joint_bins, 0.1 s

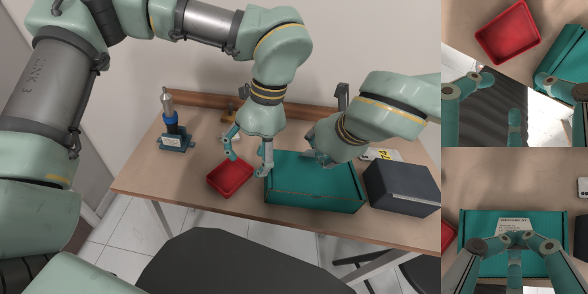R joints 118 26 -111 125 -128 80 6, 488 -66 955, 49 9 -87, -21 -95 -22, 0, tips 0 -5 146, 5 4 147, -7 4 146. L joints 114 23 -104 110 -94 99 28, 403 75 956, -12 4 -99, 92 -38 -13, 60, tips 0 38 147, 33 -19 147, -32 -19 146. Torso joints 274. Base. Camera 101 29 1310, 64 25 -73, 36 -93 0

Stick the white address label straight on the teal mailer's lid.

128 128 128 128 128 128 128 51 128 128 128 128 128 128 128 128 128 128 128 128 128 128 128 128 108 128 128 128 128 128 128 128 128 128 128 128 128 128
